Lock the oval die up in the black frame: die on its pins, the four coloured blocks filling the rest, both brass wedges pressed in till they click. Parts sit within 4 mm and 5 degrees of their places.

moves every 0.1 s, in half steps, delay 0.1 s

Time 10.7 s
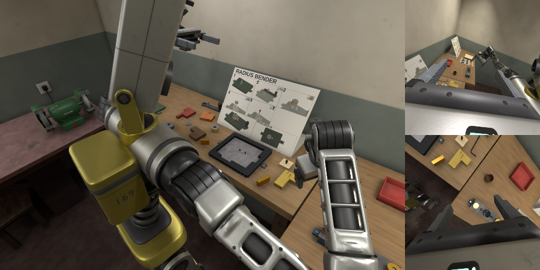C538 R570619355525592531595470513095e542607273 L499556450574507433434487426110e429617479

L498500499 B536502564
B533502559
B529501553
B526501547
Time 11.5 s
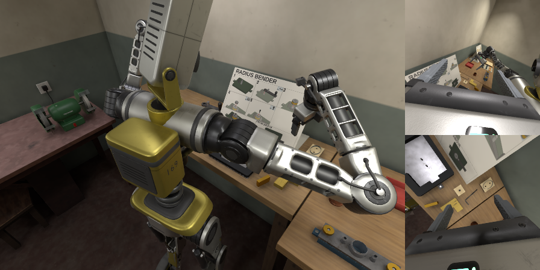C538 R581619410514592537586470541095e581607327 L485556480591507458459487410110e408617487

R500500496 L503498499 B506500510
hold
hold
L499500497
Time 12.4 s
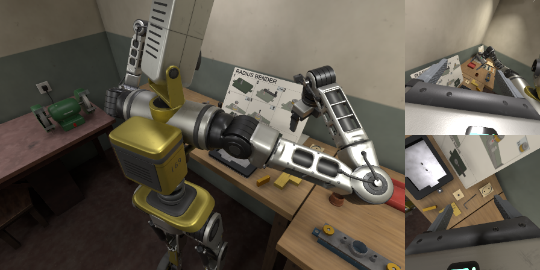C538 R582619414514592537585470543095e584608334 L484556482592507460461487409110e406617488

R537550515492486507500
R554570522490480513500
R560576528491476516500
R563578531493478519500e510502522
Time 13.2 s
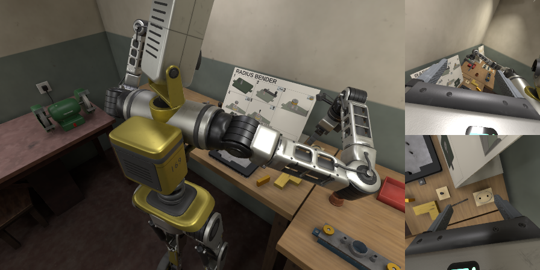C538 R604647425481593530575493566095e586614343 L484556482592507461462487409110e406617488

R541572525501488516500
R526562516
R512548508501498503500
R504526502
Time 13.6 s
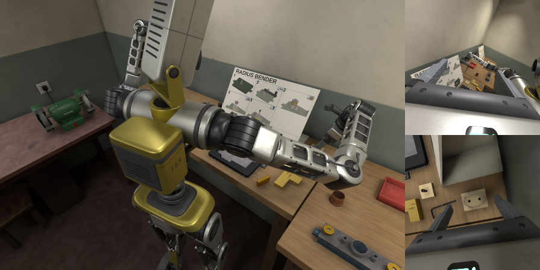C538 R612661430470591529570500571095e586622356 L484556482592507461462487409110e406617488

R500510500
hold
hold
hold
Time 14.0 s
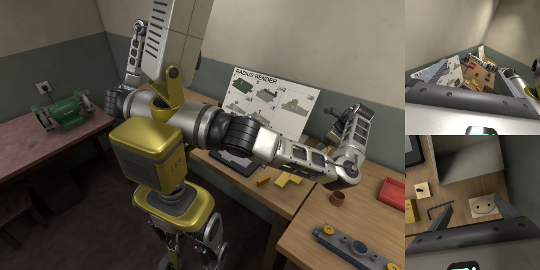C538 R612663430470591529570500571095e585623357 L484556482592507461462487409110e406617488

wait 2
R515498505
R532496508500498500500
R531496510
R523498506500498500500
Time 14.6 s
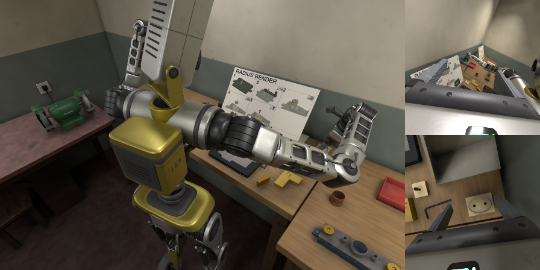C538 R615663431470591529570500572095e586622360 L484556482592507460462487409110e406617488

R514500504
hold
hold
hold
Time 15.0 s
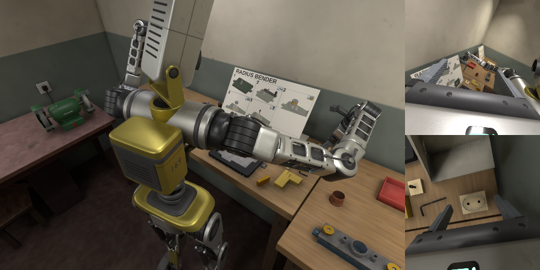C538 R619663432469591529569500572095e586621364 L484556482592507460462487409110e406617488

hold
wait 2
R500516500500500500488
R501534498
R500538500
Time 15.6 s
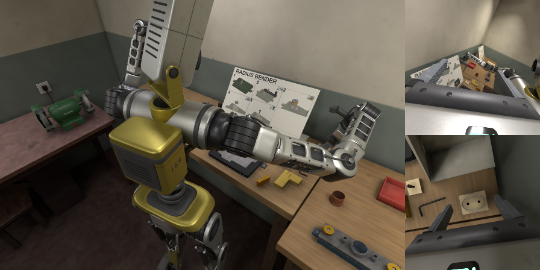C538 R618665431469591529569500572083e586622363 L484556482592507460462487409110e406617488

R500530500
R500526500
R500522500
R500514500
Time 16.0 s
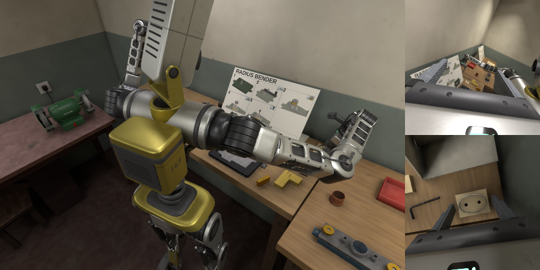C538 R619672431469591529569500572083e585624364 L484556482592507460462487409110e406617488

hold
hold
hold
R500498500500500500474
hold
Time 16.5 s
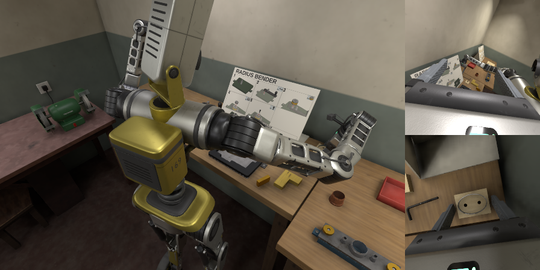C538 R619673431469591529569500572083e585624364 L484556482592507460462487409110e406617488

hold
hold
R500484500
R500458500
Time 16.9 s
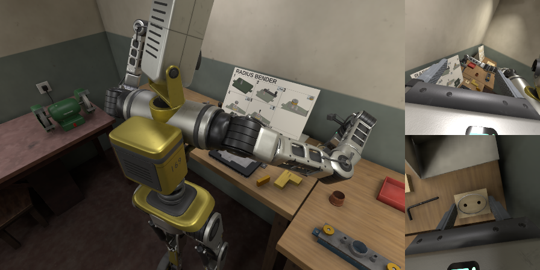C538 R618672431469591529569500572070e585624364 L484556482592507460462487409110e406617488

R499430497501502498500
R495410496e509478489
R487402490498504495500e508476477
R476406480498508490500e508474459
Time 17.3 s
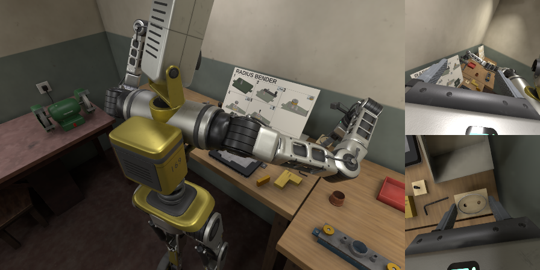C538 R618656431471591530570499571070e586621362 L484556482592507460462487409110e406617488

R466414469498512486500
R458420463498514481500
R450426466498516479500
R443426471498518481500
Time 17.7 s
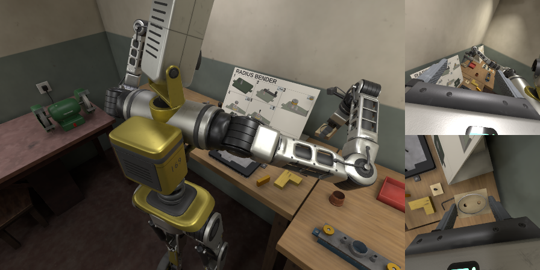C538 R610638424486594530576491565070e587614350 L484556482592507460461487409110e406617488

R439426479498520481500
R438428487499520482500
R433432498500522485500e506472505
R429436511501524487500e513484534
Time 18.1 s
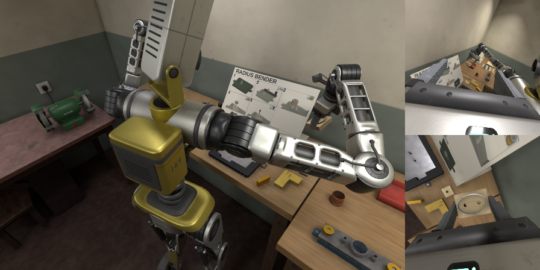C538 R597622420504595530582480553070e587604341 L484556482592507460461487409110e406617488

R427442526501526487500e519490564
R425448538502526490500e521490589
R427456548503526493500e517480602
R428464555504526495500e511458595
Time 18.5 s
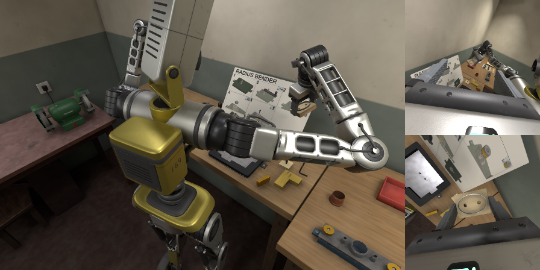C538 R581611426518594529589472536070e591601353 L484556482592507461462487409110e406617488

R439474551503524497500e506452578
R455482536503518497500e501458555
R474490523503510499500e498476532
R489494510502504501500
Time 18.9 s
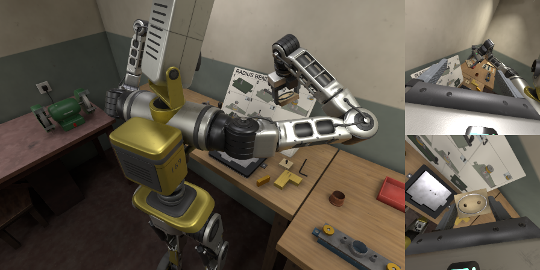C538 R569606436525593527592468522070e592593370 L484556482592507460462487409110e406617488

hold
hold
hold
B496500495
B485500482
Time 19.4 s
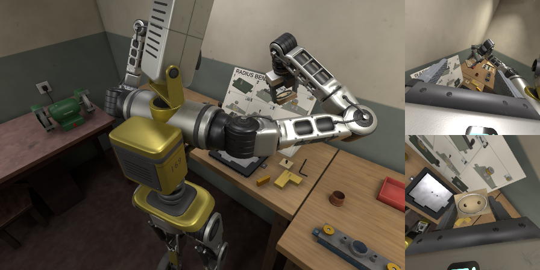C538 R569605436525593527593469521070e592591372 L484556482592507460461487409110e406617488

R500500496 B471501463
R500498491 L500496491 B458502448
R499496493503500499500 B452503440
R499498497 B453502441
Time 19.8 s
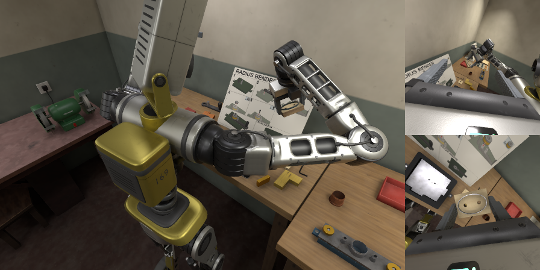C538 R567605412528593524595469509070e585592350 L489556467586507450451487414110e411617484

B460502450
B472501465
R500500504 B487501484
R501502507 L501504507
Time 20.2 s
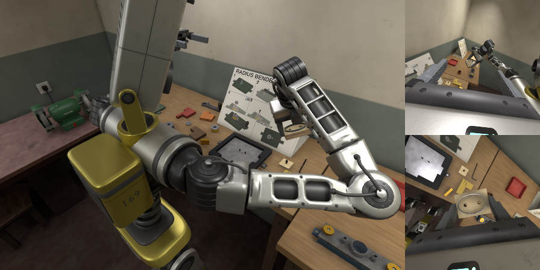C538 R561605384532593521595468496070e569592317 L491555449579507439440488421110e417617476

hold
R501500503
hold
hold
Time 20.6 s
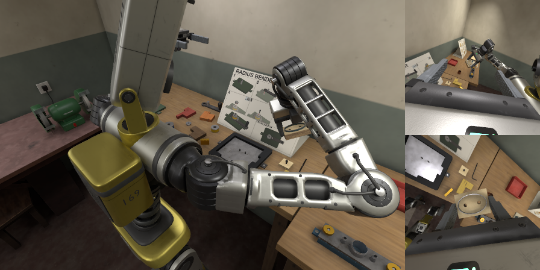C538 R562605386531593520595469497070e568592317 L491556451579507439440487421110e417617476

hold
R487504529504510502500e504486526 Le500500500
R473508558506520501500e505474557
R462516582510528502500e502462572
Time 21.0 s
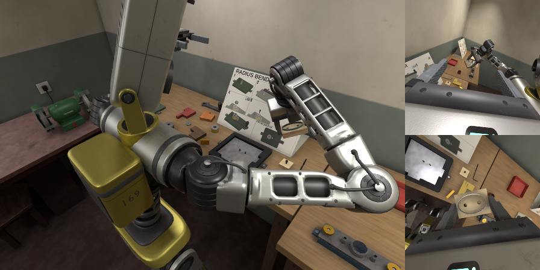C538 R560606389532593520595469491070e569591319 L491556450579507439440487421110e417617476

R458526591514534504500e496454575
R462542588515534505500e492460569
R465558581517534506500e493484563
R466572575518532508500e492510560
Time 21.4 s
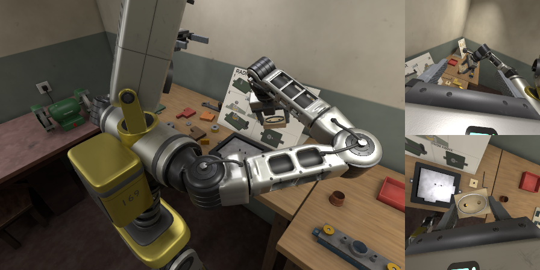C538 R552613408535592521590473466070e568582335 L491556451579507439440487421110e417617476

R465582567519530511500e491532558
R463586562517526510500e493550554
R460588559517524510500e489552552
R458588558517522512500
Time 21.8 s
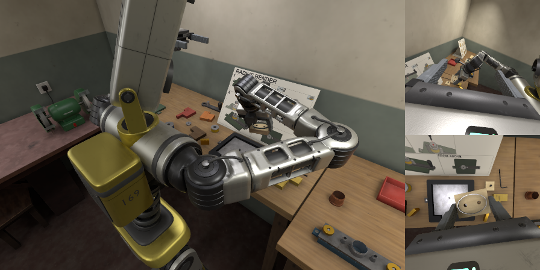C538 R544630422533591525582485445070e566588348 L491556451579507439440487421110e417617476

R459588556515520511500
R462584549511518509500
R467582538509514509500
R480572524506508505500
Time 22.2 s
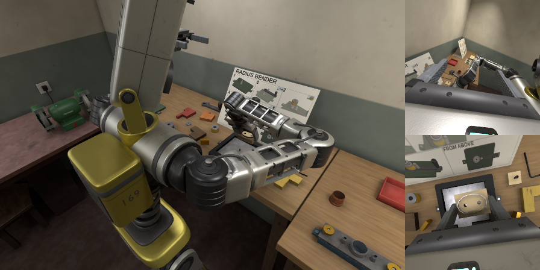C538 R536649434530591529574497432070e562599359 L491556451579507439440487421110e417617476

R491560511
R496550505502500501500
R497542501
R500526500
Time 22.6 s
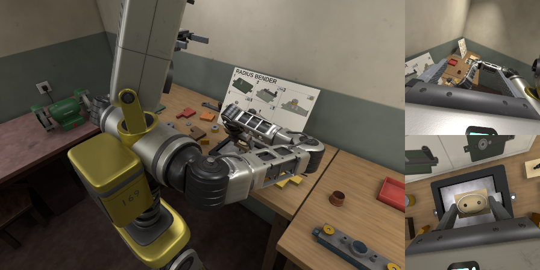C538 R534662436530591530572500431070e560607361 L491556451579507439440487421110e417617476

hold
hold
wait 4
R497508503
R496516505
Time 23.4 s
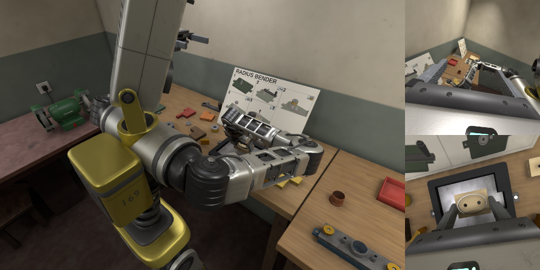C538 R534664436529591530572500431070e559609361 L491556451579507439440487421110e417617476

R496520505
R498518504
R499516502
R500514500
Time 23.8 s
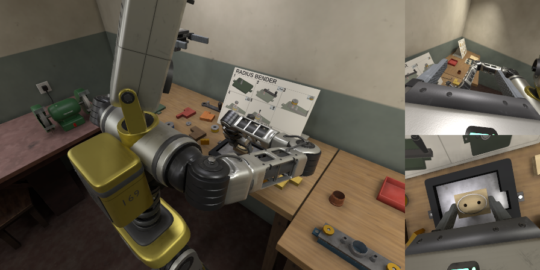C538 R533668437530591530572500431070e558611362 L491556451579507439440487421110e417617476

R498514499
R500514500
R500508500
hold
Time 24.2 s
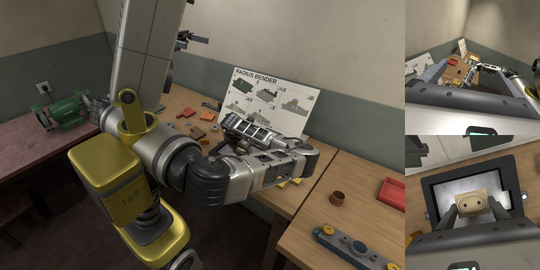C538 R533671437530591530572500431070e558612362 L491556451579507439440487421110e417617476

hold
R500500500500500500510
R500500500500500500508
hold
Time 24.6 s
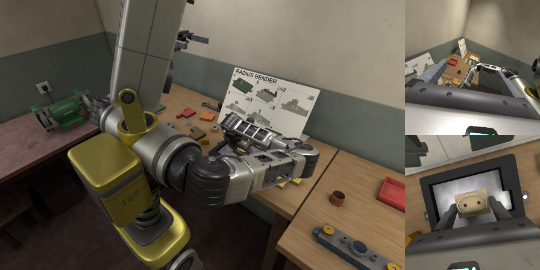C538 R533671437530591530572500431080e558612362 L491556451579507439440487421110e417617476

hold
hold
hold
R500476500
R501450498500500500517
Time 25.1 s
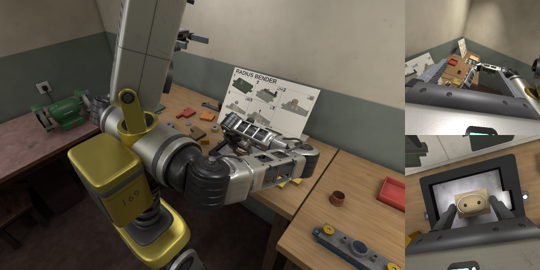C538 R533671437529591530572500431078e558612362 L491556451579507439440487421110e417617476

R508426493e513460495
R516422483e518454484
R540446461e529466452
R561478438499500502500e535484419
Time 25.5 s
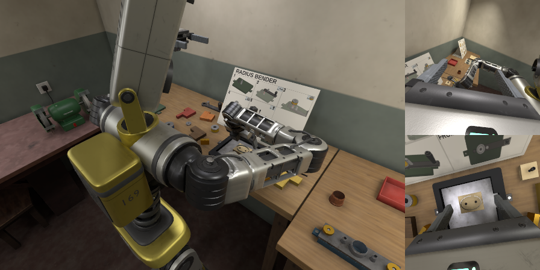C538 R536656435530590531572500431095e561605360 L491556451579507439440487421110e417617476

R574494426501502503500e535488399
R574498424
R573500423
R573502423498502499500
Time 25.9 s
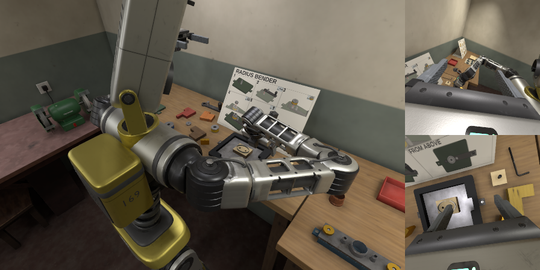C538 R551654419529591531572501430095e568602340 L491556451579507439440487421110e417617476

R574502424
R574502426
R567508430498502499500
R560518437
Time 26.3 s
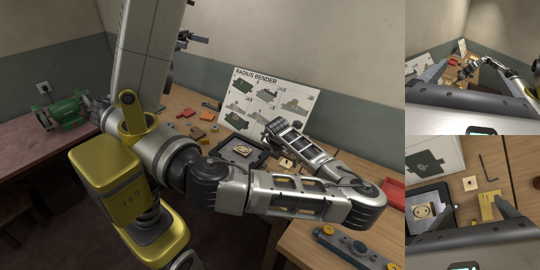C538 R567655402529591530571500430095e568600318 L491556451579507439440487421110e417617476

R538528460500502500500e490496456
R516534483
R504524495
hold
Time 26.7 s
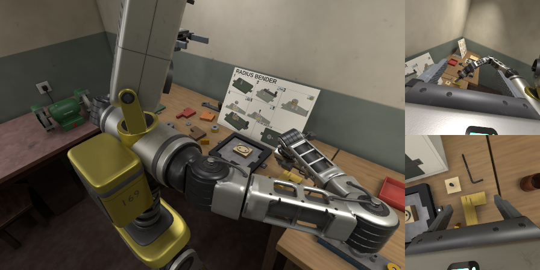C538 R574661395530591530570500429095e566600308 L491556451579507439440487421110e417617476

R500500500
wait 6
R501500503
hold
hold
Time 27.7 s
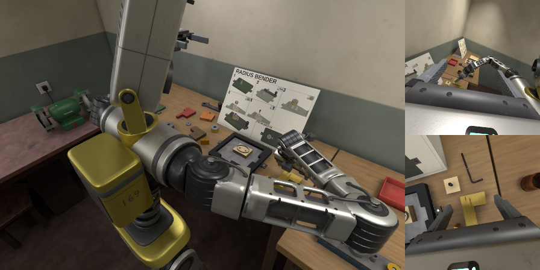C538 R574661395530591530570500429095e566600308 L491556451579507439440487421110e417617476

hold
R499518502500500500490
R499534502
R499538502
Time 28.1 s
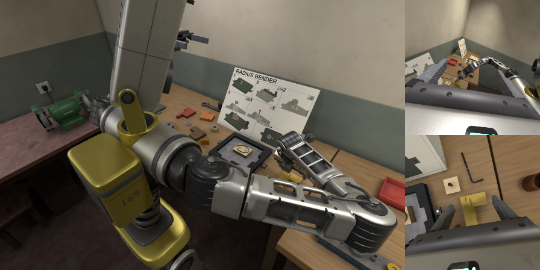C538 R574662395530591530570500429085e566601308 L491556451579507439440487421110e417617476

R502532501
R500526500
R500520500
R500512500
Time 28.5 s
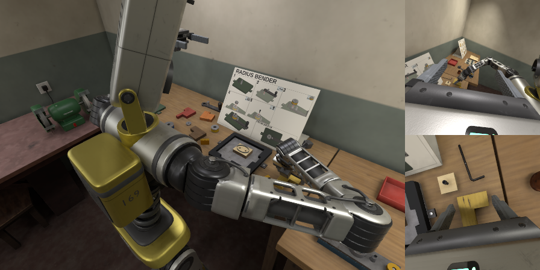C538 R574670396530591530570500429085e566603310 L491556451579507439440487421110e417617476

hold
hold
R500500500500498500472
hold
